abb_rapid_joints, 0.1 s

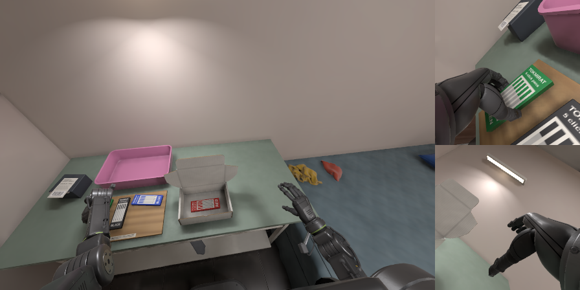R joints -40 22 18 112 -26 30 53, 375 -314 207, 81 25 -53, 50 16 85, 81, tips 13 -10 103, 18 89 104, 3 90 105, -11 90 102, -24 88 86. L joints 26 14 18 50 -33 -67 75, 499 506 31, -1 1 -100, -4 -100 -1, 49, tips 13 -8 105, 18 -69 105, 3 -70 105, -10 -70 102, -23 -66 92. Torso joints 902. Base. Head -9 43. Camera 134 -12 757, 72 -11 -68, -15 -99 0
T_ROB_R: MoveAbsJ [-39.9,22.4,18.0,111.5,-25.9,30.5,53.2], vmax, fine, tool0;
T_ROB_R: g_MoveTo 80.6;
T_ROB_R: Set_thumb [12.6,-10.4,103.3];
T_ROB_R: Set_index [17.7,89.1,104.2];
T_ROB_R: Set_middle [3.3,89.7,105.3];
T_ROB_R: Set_ring [-10.5,90.0,102.1];
T_ROB_R: Set_little [-23.6,87.9,85.7];
T_ROB_L: MoveAbsJ [26.2,14.2,18.2,50.3,-32.6,-66.6,75.3], vmax, fine, tool0;
T_ROB_L: g_MoveTo 49.2;
T_ROB_L: Set_thumb [13.0,-7.6,104.8];
T_ROB_L: Set_index [17.8,-69.2,105.1];
T_ROB_L: Set_middle [3.3,-69.6,105.2];
T_ROB_L: Set_ring [-10.5,-69.5,101.9];
T_ROB_L: Set_little [-23.1,-66.0,92.0];
Set_torso [901.5];
Set_base [0.0,0.0,0.0];
Set_head [-8.6,42.9];

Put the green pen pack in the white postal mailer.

T_ROB_R: Set_thumb [12.5,-10.3,103.3];
T_ROB_R: Set_index [17.8,89.0,104.3];
T_ROB_R: Set_middle [3.3,89.6,105.3];
T_ROB_R: Set_ring [-10.6,89.9,102.2];
T_ROB_R: Set_little [-23.7,87.8,85.8];
T_ROB_L: MoveAbsJ [21.8,12.2,18.6,64.9,-30.5,-73.7,68.6], vmax, fine, tool0;
T_ROB_L: g_MoveTo 34.6;
T_ROB_L: Set_thumb [12.4,-20.8,103.8];
T_ROB_L: Set_index [17.7,-61.7,104.4];
T_ROB_L: Set_middle [3.3,-65.1,104.5];
T_ROB_L: Set_ring [-10.9,-68.1,102.4];
T_ROB_L: Set_little [-23.0,-66.6,92.1];
Set_base [0.0,-0.2,0.0];
